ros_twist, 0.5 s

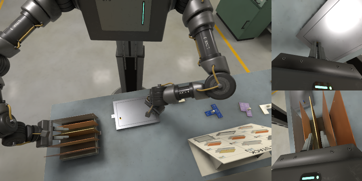R 529 -289 972, -23 58 -78, 97 22 -12, 26. L 351 161 856, 0 0 -100, -68 -73 0, 5. Base. Camera 711 63 1717, -51 -1 -86, -3 100 0

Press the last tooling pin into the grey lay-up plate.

right_twist: {linear: {x: -0.001, y: -0.002, z: -0.005}, angular: {x: 0.00, y: 0.00, z: 0.00}}
right_gripper: {position: 0.000}
left_twist: {linear: {x: -0.001, y: -0.001, z: 0.006}, angular: {x: 0.00, y: 0.00, z: 0.00}}
left_gripper: {position: 0.034}
cmd_vel: {linear: {x: 0.000, y: 0.000}, angular: {z: 0.000}}
